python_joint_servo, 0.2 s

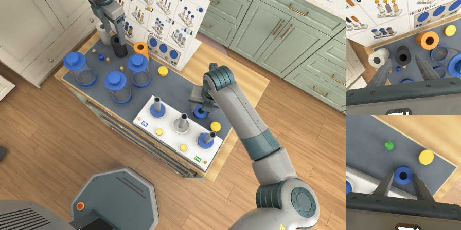R joints 75 27 -84 88 77 -89 41, 650 -125 35, 0 0 -100, 34 -94 0, 57. L joints 95 42 -101 82 95 -82 29, 693 317 129, 0 0 -100, -18 -98 0, 75. Torso joints 794. Base. Camera 350 -139 785, 28 13 -95, 55 -83 5
right.servo_j([1.313, 0.470, -1.470, 1.544, 1.339, -1.546, 0.716])
right.gripper.move(0.057)
left.servo_j([1.656, 0.736, -1.768, 1.436, 1.650, -1.437, 0.512])
left.gripper.move(0.075)
torso.move(0.794)
base.move(0.000, 0.000, 0.000)

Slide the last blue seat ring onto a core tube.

right.servo_j([1.313, 0.470, -1.470, 1.543, 1.340, -1.547, 0.715])
right.gripper.move(0.017)
